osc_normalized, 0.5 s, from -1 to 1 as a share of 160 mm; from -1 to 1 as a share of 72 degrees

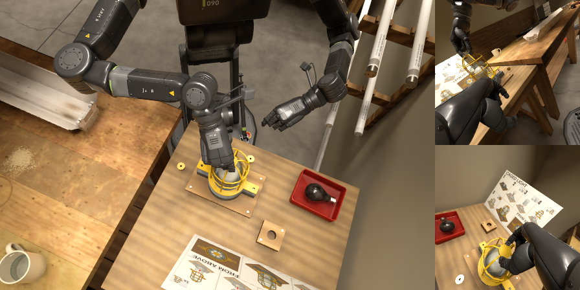R 521 -60 207, 2 29 -96, 100 -5 0, 15, tips 15 26 124, 15 66 125, 7 45 63, -10 43 56, -22 42 51. L 347 122 59, -6 -35 -94, -36 88 -31, 27, tips 15 -18 124, 16 -76 125, 6 -44 74, -10 -40 66, -22 -39 60. Base. Camera 789 -173 947, -39 10 -91, 16 99 4

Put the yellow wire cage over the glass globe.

[-0.003, -0.008, -0.015, 0.000, 0.000, 0.000, 1.00, 0.000, 0.000, 0.000, 0.000, 0.000, 0.000, 0.000, 0.000, 0.000, 0.000, 0.000, 0.000, 0.000, 0.000, 0.000, 0.000, 0.000, 0.000, 0.000, 0.000, 0.000, 0.43, 0.000, 0.000, 0.000, 0.000, 0.000, 0.000, 0.000, 0.000, 0.000, 0.000, 0.000, 0.000, 0.000, 0.000, 0.000, 0.000, 0.000, 0.000]
